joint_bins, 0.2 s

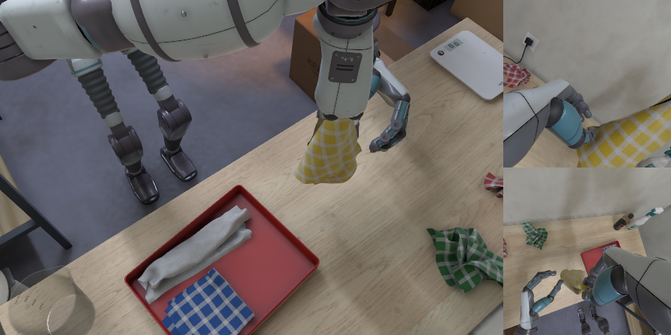R joints 138 7 -86 57 105 -106 98, 789 129 1282, -44 43 -79, 56 -55 -62, 0, tips 20 51 153, 30 63 155, 5 64 155. L joints 122 69 -106 114 6 -20 164, 808 222 1089, 43 -85 -31, -89 -45 0, 25, tips 22 -35 153, 30 -81 155, 6 -81 154. Torso joints 428. Base. Camera 1067 -233 1790, -41 29 -87, 58 81 0

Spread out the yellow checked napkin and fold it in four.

128 128 128 127 128 128 127 0 128 128 128 128 128 128 128 128 128 124 125 132 123 127 137 127 53 128 128 128 128 128 128 128 128 128 128 128 128 128
